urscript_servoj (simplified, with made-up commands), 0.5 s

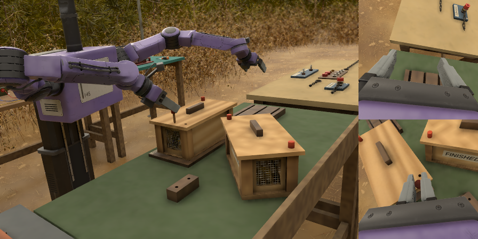R joints 121 50 61 126 67 35 26, 488 -32 218, 46 60 -66, 79 -61 0, 16. L joints 120 56 42 65 38 84 66, 602 664 225, 18 75 -63, 97 -24 0, 92. Torso joints 746. Base. Camera 1011 -995 528, -44 84 -31, 89 44 -8
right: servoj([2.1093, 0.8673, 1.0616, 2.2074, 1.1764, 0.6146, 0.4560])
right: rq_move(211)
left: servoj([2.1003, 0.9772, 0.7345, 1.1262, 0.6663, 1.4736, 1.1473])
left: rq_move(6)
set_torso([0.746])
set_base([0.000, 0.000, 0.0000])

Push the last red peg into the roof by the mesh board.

right: servoj([2.0194, 0.7144, 1.0864, 2.0722, 1.1065, 0.5751, 0.5502])
right: rq_move(252)
left: servoj([2.1011, 0.9770, 0.7342, 1.1272, 0.6657, 1.4747, 1.1475])
set_base([0.000, 0.000, -0.0001])
